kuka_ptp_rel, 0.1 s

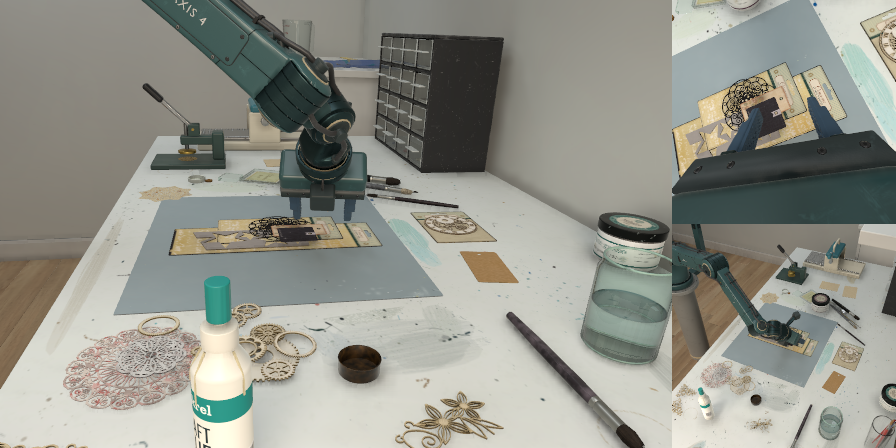R joints 20 71 63 -55 38 -60, 591 -14 48, 13 65 -75, 98 -19 0, 63. Camera 459 -712 296, 20 91 -35, 98 -20 4

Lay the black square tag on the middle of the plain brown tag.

PTP_REL {A1 0.23, A2 0.44, A3 -0.29, A4 -0.99, A5 1.82, A6 -1.67}
